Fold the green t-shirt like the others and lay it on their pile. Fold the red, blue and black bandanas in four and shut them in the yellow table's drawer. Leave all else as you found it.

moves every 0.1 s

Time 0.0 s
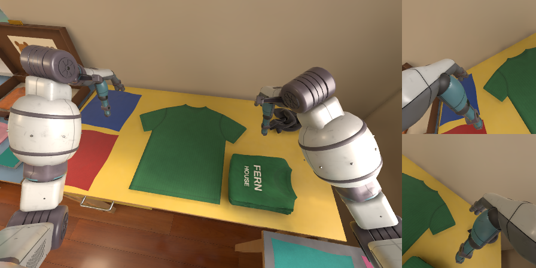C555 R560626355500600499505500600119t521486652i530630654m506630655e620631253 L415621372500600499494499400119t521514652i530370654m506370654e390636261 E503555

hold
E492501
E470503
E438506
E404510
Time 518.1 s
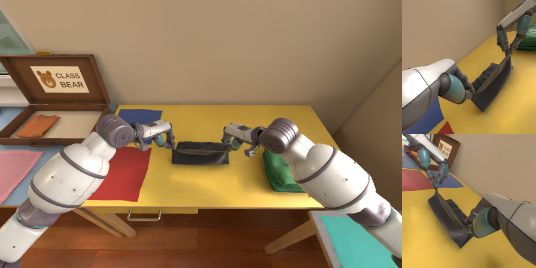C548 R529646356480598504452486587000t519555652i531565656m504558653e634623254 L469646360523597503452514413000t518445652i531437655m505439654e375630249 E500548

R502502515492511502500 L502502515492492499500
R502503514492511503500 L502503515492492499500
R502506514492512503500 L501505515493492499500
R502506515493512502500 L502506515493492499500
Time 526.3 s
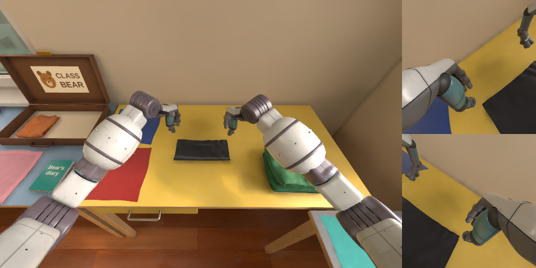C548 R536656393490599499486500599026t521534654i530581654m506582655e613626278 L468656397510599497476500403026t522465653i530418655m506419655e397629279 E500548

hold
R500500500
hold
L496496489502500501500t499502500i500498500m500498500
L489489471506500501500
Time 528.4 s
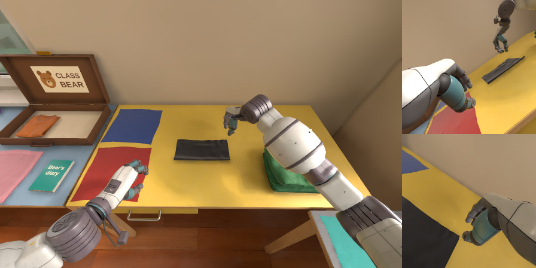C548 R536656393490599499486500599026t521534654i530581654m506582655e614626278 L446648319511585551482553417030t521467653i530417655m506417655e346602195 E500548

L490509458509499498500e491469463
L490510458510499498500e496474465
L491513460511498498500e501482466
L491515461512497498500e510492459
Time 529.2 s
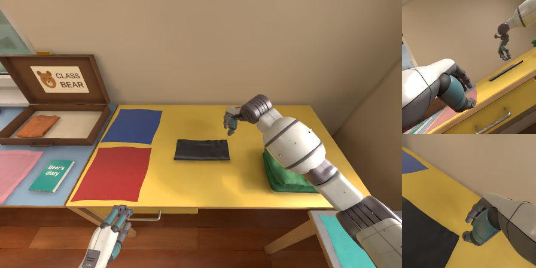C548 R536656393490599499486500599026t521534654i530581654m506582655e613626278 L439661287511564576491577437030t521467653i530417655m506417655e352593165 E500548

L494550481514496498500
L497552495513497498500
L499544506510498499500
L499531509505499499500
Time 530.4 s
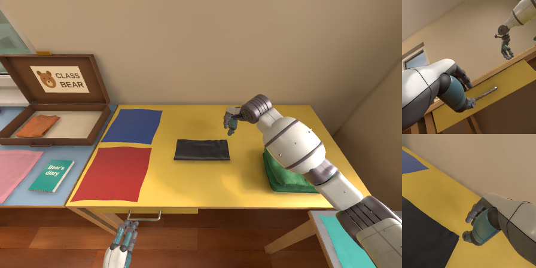C548 R536656393490599499486500599026t521534654i530581654m506582655e613626278 L438686286508547588495588454030t521467653i530417655m506417655e366614164 E500548

L505511509500498500500
L504510509499498500500
L504510510
L503509511500499500500
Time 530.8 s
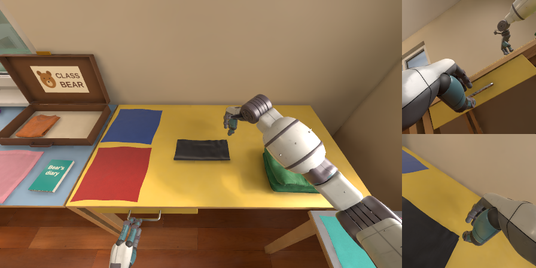C548 R536656393490599499486500599026t521534654i530581654m506582655e613626278 L440690290506547588497588453030t521467653i530417655m506417655e371620165 E500548

L502509512
L501507513
L500506513
L500505510
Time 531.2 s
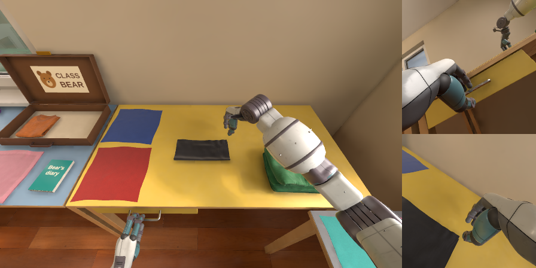C548 R536656393490599499486500599026t521534654i530581654m506582655e613626278 L440693295506547588497589454030t521467653i530417655m506417655e373624168 E500548

L500503507
hold
hold
L500500500
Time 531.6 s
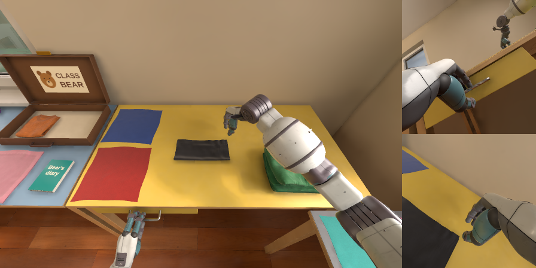C548 R536656393490599499486500599026t521534654i530581654m506582655e613626278 L440694297506547588497588453030t521467653i530417655m506417655e373625169 E500548

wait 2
Lt500495500i500503500m500504500
L500499500t500494500i500505500m500505500
Lt500494500i500505500m500505500
L500499501t500495500i500505500m500506500
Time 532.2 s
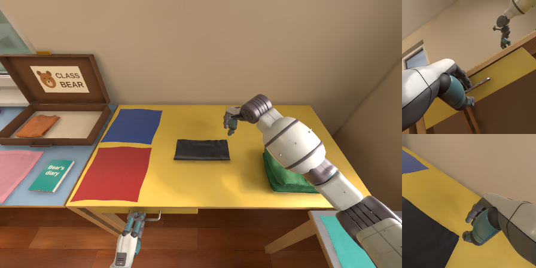C548 R536656393490599499486500599026t521534654i530581654m506582655e613626278 L440693297506547588497588453020t521462653i530421655m506421655e373625169 E500548

L500499501t500495500i500505500m500505500
L500498501t500495500i500505500m500506500
Lt500495500i500505500m500506500
Lt500495500i500505500m500506500
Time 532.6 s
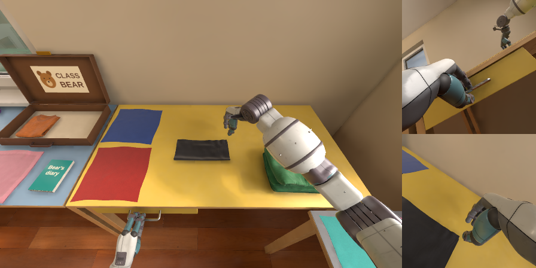C548 R536656393490599499486500599026t521534654i530581654m506582655e613626278 L440693297506547588497588453008t521456653i530427655m506429655e373624169 E500548

L500500500t500495500i500501500m500506500
Lt500495499m500500499
L500500500t500499499i500503499m500502498
Lt501491497i500509498m500505498
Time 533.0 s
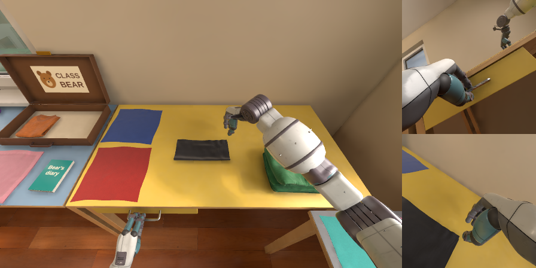C548 R536656393490599499486500599026t521534654i530581654m506582655e613626278 L440693298506547588497588453001t521451653i530429655m506431655e373624169 E500548

Lt502480492i500517494m500510496
Lt504469486i499522490m501512494
hold
Lm501509495
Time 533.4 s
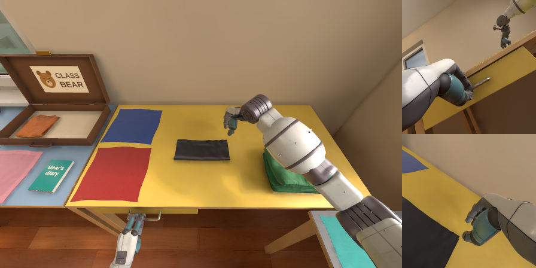C548 R536656393490599499486500599026t521534654i530581654m506582655e614626278 L440693298506547588497588453000t522447651i528432653m506436653e373625169 E500548

Lm500508496
L500498494
L500498491
L500498488
L500497486e500494491
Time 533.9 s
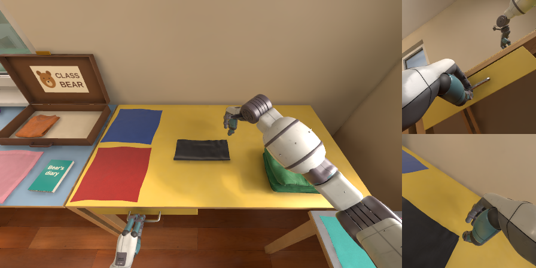C548 R536656393490599499486500599026t521534654i530581654m506582655e613626278 L440693297506547588497588453000t521447651i528432654m506436653e373624169 E500548

L500497485
L500497486
L500498486
L500498486
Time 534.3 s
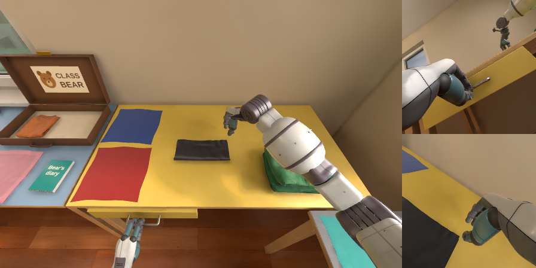C548 R536656393490599499486500599026t521534654i530581654m506582655e613626278 L441694293506547588497588453000t521447651i528432654m506436653e373623167 E500548

L500498486
L500497486
L500497487
L500498489t503473487i501520491
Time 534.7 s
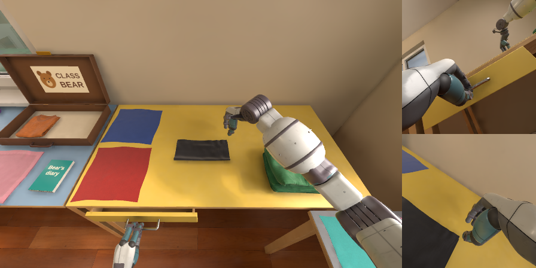C548 R536656393490599499486500599026t521534654i530581654m506582655e613626278 L441694289506547588497588453000t521447651i528432654m506436653e373622165 E500548

hold
L500497494
hold
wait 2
L499497488t503474488i504521491m501506497
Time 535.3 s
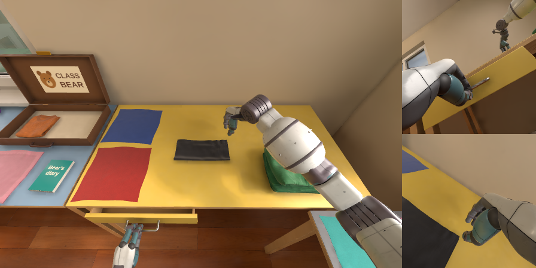C548 R536656393490599499486500599026t521534654i530581654m506582655e613626278 L441694288506547588497588453000t521447651i525432653m506436653e373621165 E500548

L499498480
L501498475
L502498474t502473488i490515494m500506497
L502498475
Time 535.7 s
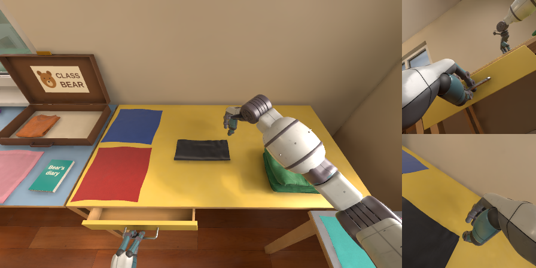C548 R536656393490599499486500599026t521534654i530581654m506582655e614626278 L440694282505547588498588453000t521446651i537435653m506439652e372619162 E500548

L501498475t504473488i492517493
L500497476i498520491m501507497e497490489
L500497475e498490488
L500497475i502521490
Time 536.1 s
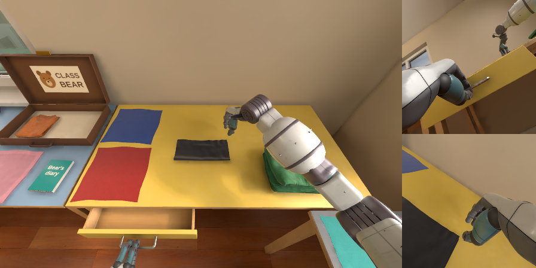C548 R536656393490599499486500599026t521534654i530581654m506582655e614626278 L441694274506547588497588453000t519446651i525434654m506438653e372616158 E500548

L500498475
L500498475
L500498476
L500498480
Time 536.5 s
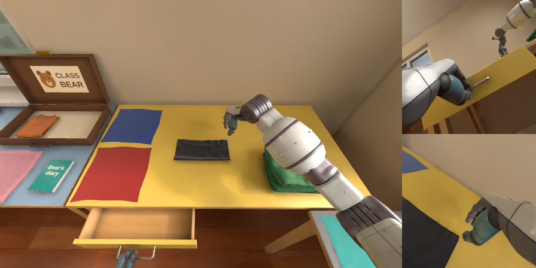C548 R536656393490599499486500599026t521534654i530581654m506582655e614626278 L441694266506547588497588453000t519446651i525434653m506439653e371613156 E500548

L500498485
L500498490
L500498493
hold
hold
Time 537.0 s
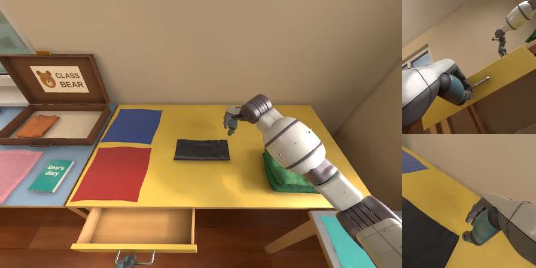C548 R536656393490599499486500599026t521534654i530581654m506582655e613626278 L441694263506547588497588453000t519446651i525434653m506439653e371612155 E500548

L500498487
L500498478
L500499472t504473488i503521490
L500499472
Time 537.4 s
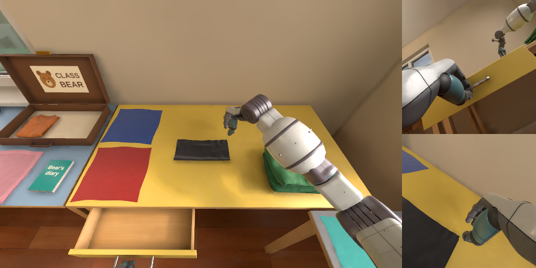C548 R536656393490599499486500599026t521534654i530581654m506582655e613626278 L440694258506547588497588453000t520446651i528434654m506439653e370610153 E500548

L501498473e501490488
L502498474i497520491
L502498478
L503498482
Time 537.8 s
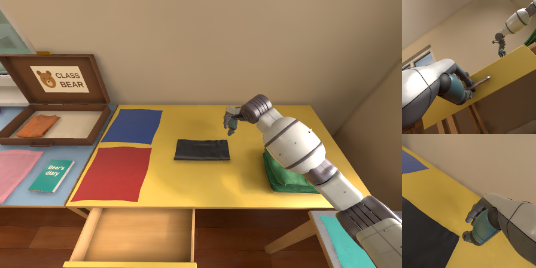C548 R536656393490599499486500599026t521534654i530581654m506582655e614626278 L440694250505547588498588453000t522445651i538436654m506439653e371608150 E500548

Lt503473487i491517492
L503499492
hold
Lt506474488i497520491m500507496
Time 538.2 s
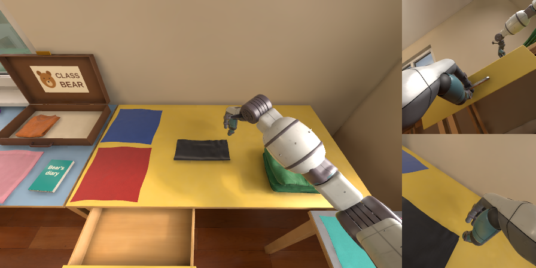C548 R536656393490599499486500599026t521534654i530581654m506582655e613626278 L441694248506547588497588453000t520445651i530434654m506439653e371608149 E500548

hold
L501498492
L503498484
L503498478
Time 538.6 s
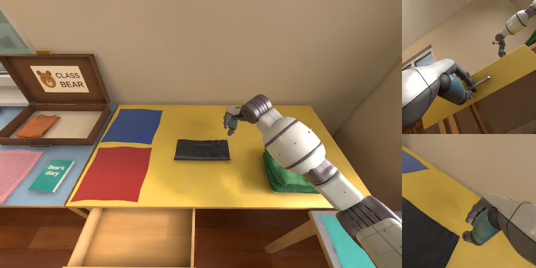C548 R536656393490600499486500599026t521534654i530581654m506582655e614626278 L440694247506547588498588453000t523445651i539436653m506442651e371607149 E500548

L503499475
L503499476t504473487
L503499476
L503498478
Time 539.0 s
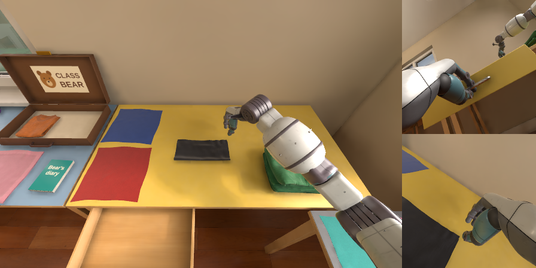C548 R536656393490599499486500599026t521534654i530581654m506582655e614626278 L440694239505547588498588453000t523445651i539436653m505442651e371605147 E500548

L503499482t505473487i490520490
L503499488
hold
Lt509474488
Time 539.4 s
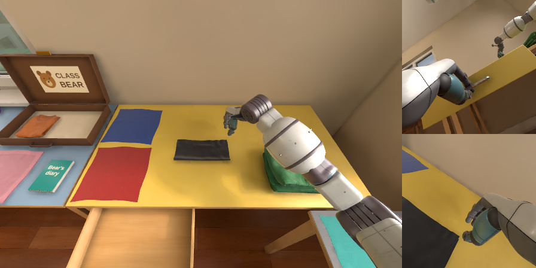C548 R536656393490599499486500599026t521534654i530581654m506582655e613626278 L441694236506547588497588453000t521444651i531435654m505442651e371604146 E500548

hold
hold
Lt505487495i499512496m501502499
Lt499500500i500501500m500501500
Lt500501500i500500499m500499500
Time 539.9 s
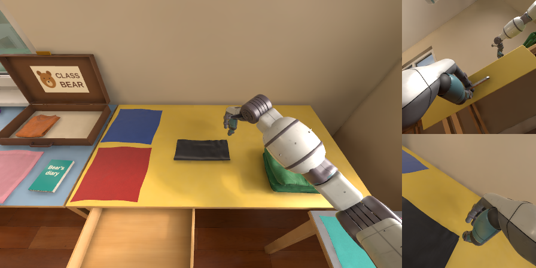C548 R536656393490599499486500599026t521534654i530581654m506582655e614626278 L441694236506547588497588453000t521445652i531432655m505441652e371604146 E500548

Li499500499
Lt500500499m500499499
Lt499501499i500500499m500499499
Lt499505499i500497499m500495499
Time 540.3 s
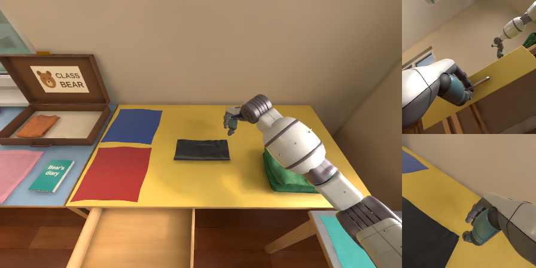C548 R536656393490599499486500599026t521534654i530581654m506582655e613626278 L441694235506547588497588453000t521447651i531431654m505438652e371604146 E500548

Lt499512501i500492500m500488500
Lt500519502i499487500m500486500
Lt501517502i499487501m500482501
Lt501509501i499493501m501487502
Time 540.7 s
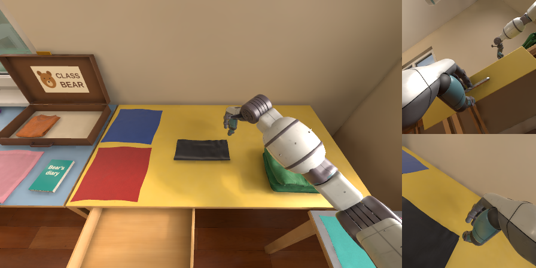C548 R536656393490599499486500599026t521534654i530581654m506582655e613626278 L441693235506547588497588453028t521466653i530417654m505419653e371604146 E500548

Li500498500m501494502
Li500501500
Lm500501501
Lm500501500
L500500501
hold
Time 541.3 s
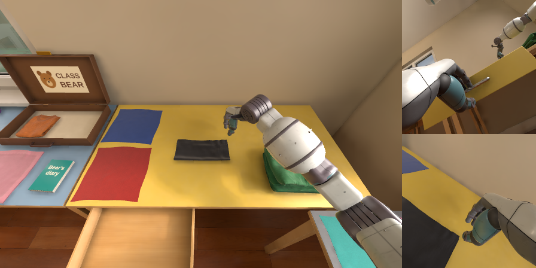C548 R536656393490599499486500599026t521534654i530581654m506582655e613626278 L441694235506547588497588453030t521467653i530417655m506416654e371604146 E500548

L500500501
L500501501
hold
L500501501
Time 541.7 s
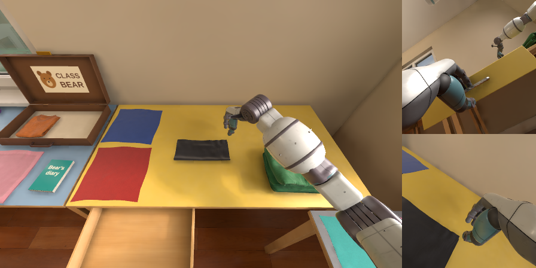C548 R536656393490599499486500599026t521534654i530581654m506582655e613626278 L441694235506547588497588453030t521467653i530417655m506416654e371604146 E500548

L500500501
hold
L500500501
hold
hold
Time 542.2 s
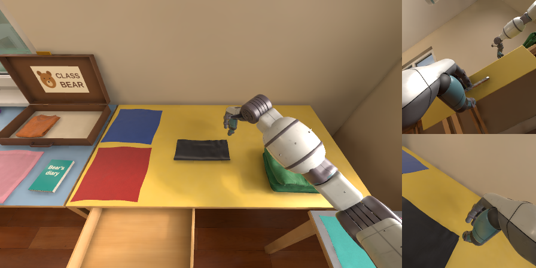C548 R536656393490599499486500599026t521534654i530581654m506582655e613626278 L441694236506547588497588453030t521467653i530417655m506417654e371604147 E500548

hold
L499492482
L498482468e494478488
L496468471499502500500e484467492
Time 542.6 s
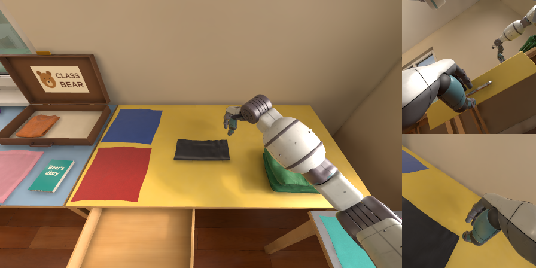C548 R536656393490599499486500599026t521534654i530581654m506582655e614626278 L440689228506547588497588453030t521467653i530417655m506417654e370600144 E500548

L495458488500503500500
L494452499500504500500
L495453503500504500500
L497460515499505500500
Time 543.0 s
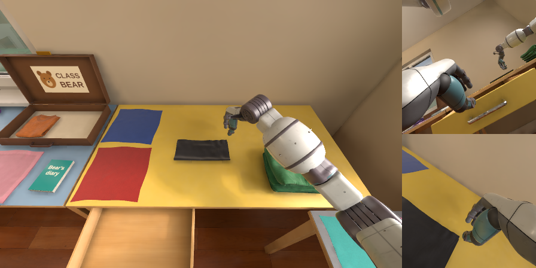C548 R536656393490599499486500599026t521534654i530581654m506582655e614626278 L438671227511549587494587452030t521467653i530417655m506417654e358585148 E500548

L499470528498506500500
L500481540497506500500
L501488546497505501500e484495525
L501492549497504501500e488499522
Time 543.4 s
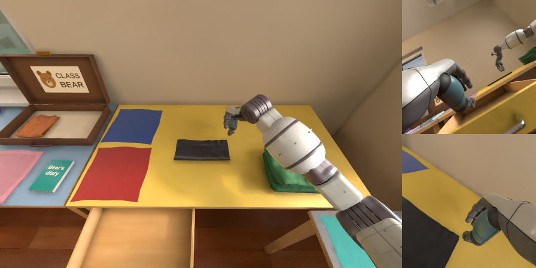C548 R536656393490600499486500599026t521534654i530581654m506582655e614626278 L438664243517552583489585449030t521467653i530417655m506417654e349579159 E500548

L501493549497503500500
L501493549497503500500
L502493550496504501500
L502492550495504502500
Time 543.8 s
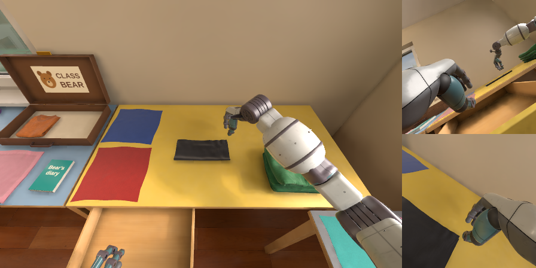C548 R536656393490600499486500599026t521534654i530581654m506582655e613626278 L439661263520557580486582445030t521467653i530417655m506417654e344580168 E500548

L503491550494504502500
L504492548494504502500
L506492548494505502500
L507492549494505502500
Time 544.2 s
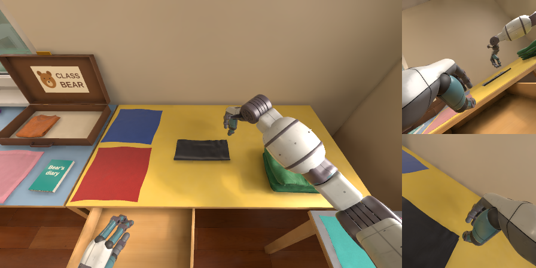C548 R536656393490600499486500599026t521534654i530581654m506582655e613626278 L441659283523564573480577439030t521467653i530417655m506417654e341580178 E500548

L507492549494504502500
L507492548494504502500
L508492548494504502500
L508492545492503503500
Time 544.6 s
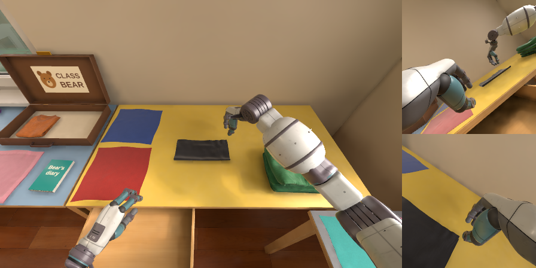C548 R536656393490600499486500599026t521534654i530581654m506582655e613626278 L444656302525571566475571434030t521467653i530417655m506417654e341586185 E500548

L508493541491502503500
L508493537490502504500e496508534
L508494533490501504500e496506537
L508494530490501504500e497504538
